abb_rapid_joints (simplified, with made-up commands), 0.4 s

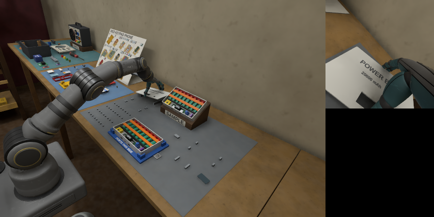R joints 6 49 37 57 -47 48 33, 677 122 33, 2 -1 -100, 100 0 2, 81, tips 13 -19 98, 18 97 100, 3 96 102. Torso joints 417. Base. Camera 51 -585 508, 60 61 -52, 73 -68 6
MoveAbsJ [6.4,49.0,36.6,57.1,-47.3,47.6,33.2], v10, fine, tool0;
g_MoveTo 80.6;
Set_thumb [12.7,-19.4,98.3];
Set_index [18.3,97.0,100.2];
Set_middle [3.3,96.3,101.9];
Set_torso [416.8];
Set_base [0.0,0.0,0.0];

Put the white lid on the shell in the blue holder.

MoveAbsJ [24.0,24.3,44.1,90.5,-39.1,38.2,36.3], v400, fine, tool0;
Set_thumb [11.5,-10.6,101.3];
Set_index [17.3,85.2,104.5];
Set_middle [3.4,90.7,103.2];
Set_base [0.0,0.1,0.0];
